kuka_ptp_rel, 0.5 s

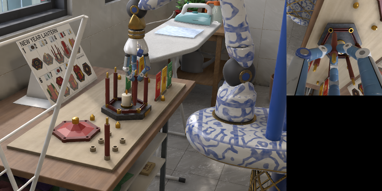R joints -22 7 -25 114 4 60 7, 430 -8 175, 0 1 -100, 98 -20 -1, 12, tips 0 -14 146, 12 7 146, -12 6 146. Torso joints 465. Base. Camera 187 1442 671, 14 -92 -36, -99 -16 3

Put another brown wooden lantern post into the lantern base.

PTP_REL {A1 0.22, A2 -0.21, A3 -0.16, A4 0.65, A5 -0.05, A6 -0.46, A7 -0.39}
GRIP(0.0)
